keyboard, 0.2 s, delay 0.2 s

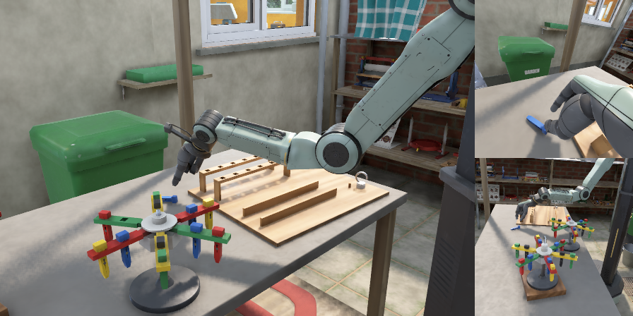R -190 501 1208, -45 89 3, 6 0 100, 10, tips 19 35 148, 20 77 151, 8 52 90, -13 48 80. Base. Camera 582, -1 34 94, 100 2 0

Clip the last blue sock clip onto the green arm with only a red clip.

> a4 f14 s3 e5 j2
